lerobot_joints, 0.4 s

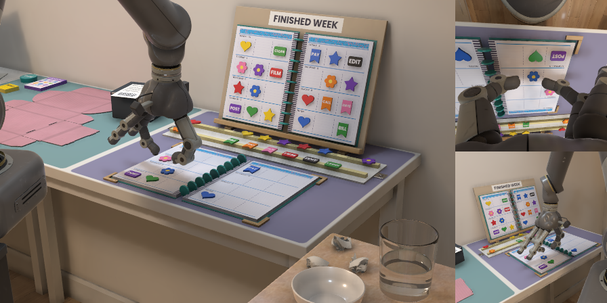R joints 32 15 -10 127 1 46 -129, 382 -250 52, 6 8 -100, 42 90 10, 39, tips 0 -32 159, 30 124 157, 0 30 160, -30 125 157. Torso joints 723. Base. Camera -916 -667 589, 91 20 -36, 20 -98 -2
{"j1.pos": 32.1, "j2.pos": 15.1, "j3.pos": -10.4, "j4.pos": 127.3, "j5.pos": 1.2, "j6.pos": 45.8, "j7.pos": -129.5, "grip.pos": 26, "thumb_x.pos": 0.0, "thumb_y.pos": -32.5, "thumb_z.pos": 158.9, "index_x.pos": 30.3, "index_y.pos": 124.4, "index_z.pos": 157.1, "middle_x.pos": 0.0, "middle_y.pos": 30.1, "middle_z.pos": 160.2, "ring_x.pos": -30.3, "ring_y.pos": 124.9, "ring_z.pos": 156.7, "t1.pos": 723.2, "forward.pos": 0.0, "left.pos": 0.0, "turn_left.pos": 0.0}

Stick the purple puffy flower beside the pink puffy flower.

{"j1.pos": 37.9, "j2.pos": 23.3, "j3.pos": -10.9, "j4.pos": 114.5, "j5.pos": 0.9, "j6.pos": 49.6, "j7.pos": -136.4, "grip.pos": 25, "thumb_x.pos": 0.0, "thumb_y.pos": -31.9, "thumb_z.pos": 157.9, "index_x.pos": 30.3, "index_y.pos": 123.5, "index_z.pos": 157.6, "middle_x.pos": 0.0, "middle_y.pos": 30.2, "middle_z.pos": 160.1, "ring_x.pos": -30.3, "ring_y.pos": 125.3, "ring_z.pos": 156.9, "t1.pos": 723.3, "forward.pos": -0.2, "left.pos": 0.0, "turn_left.pos": 0.0}
